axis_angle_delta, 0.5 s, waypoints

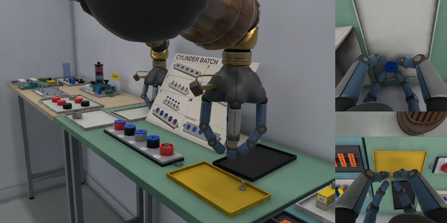R 519 -384 114, 0 0 -100, 71 70 0, 23, tips 0 -21 179, 21 0 178, 0 21 178, -21 0 179. L 795 284 22, 0 0 -100, -62 78 0, 45, tips 0 32 178, 32 1 178, 0 -32 178, -32 1 178. Base. Camera 11 -828 371, 58 77 -26, 80 -60 1

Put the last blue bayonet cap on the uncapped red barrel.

right position: 0.0 0.0 0.0; gripper: 2.3; index: 0.0 0.0 0.0; middle: 0.0 -0.1 0.0; ring: 0.0 0.0 0.0
left position: -0.1 0.0 -0.3; rotation: -0.70 0.39 0.60 0.2; gripper: 3.4; thumb: 0.0 -0.6 -0.1; index: -0.7 -0.1 -0.1; middle: 0.0 0.7 -0.1; ring: 0.7 -0.1 -0.1
base: 0.0 0.0 0.0
